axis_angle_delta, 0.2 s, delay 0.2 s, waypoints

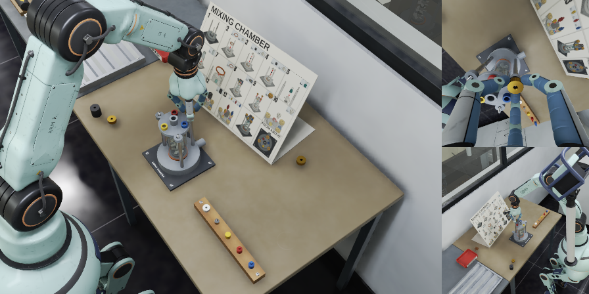R 425 104 187, 0 0 -100, 51 -86 0, 21, tips 0 -19 146, 17 9 146, -16 9 147. Base. Camera -9 -684 1235, 33 49 -81, 82 -57 -1

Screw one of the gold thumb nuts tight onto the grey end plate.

position: 0.0 0.0 0.1; rotation: 0.00 0.00 -1.00 52.1; gripper: 0.7; thumb: 0.0 0.7 -0.3; index: -1.0 -0.6 -0.5; middle: 1.0 -0.7 -0.5
base: 0.0 0.0 0.0
